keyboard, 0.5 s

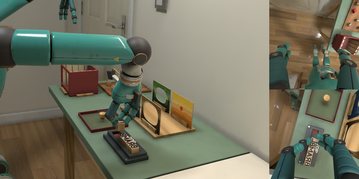R -21 379 815, -15 94 32, 71 -13 70, 14, tips 0 -16 145, 12 13 146, -12 18 147. L -299 184 1486, 0 100 0, 53 0 -85, 126, tips 0 75 145, 12 -74 147, -12 -74 147. Base. Camera 1254, 2 33 94, 100 -6 0

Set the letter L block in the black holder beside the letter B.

R> f12 i1 q1 l1 x14
